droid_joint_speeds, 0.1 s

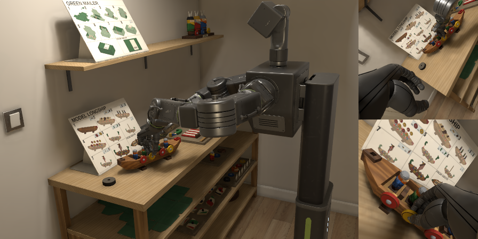R joints 77 1 -110 58 46 -63 97, 633 11 916, 4 0 -100, 95 -31 4, 3, tips 12 33 105, 20 48 105, 6 48 105, -9 36 47, -18 35 43. L joints 44 99 -51 132 77 -47 20, 406 333 1089, 0 2 -100, -93 36 1, 19, tips 13 -24 104, 20 -55 105, 6 -55 105, -9 -34 55, -18 -33 50. Torso joints 823. Base. Camera -270 1284 1574, 48 -82 -30, -87 -49 -4

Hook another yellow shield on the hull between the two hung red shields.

[0.00, 0.00, 0.00, 0.00, 0.00, 0.00, 0.00, 0.94, 0.000, -0.011, 0.001, 0.000, 0.000, 0.000, 0.000, 0.000, 0.000, 0.000, 0.000, 0.000, 0.000, 0.000, 0.000, -0.04, -0.45, 0.07, -0.67, 0.79, -0.31, -2.12, 0.76, 0.000, 0.000, 0.000, 0.000, 0.000, 0.000, 0.000, 0.000, 0.000, 0.000, 0.000, 0.000, 0.000, 0.000, 0.000, 0.000, 0.000, 0.000, 0.00]
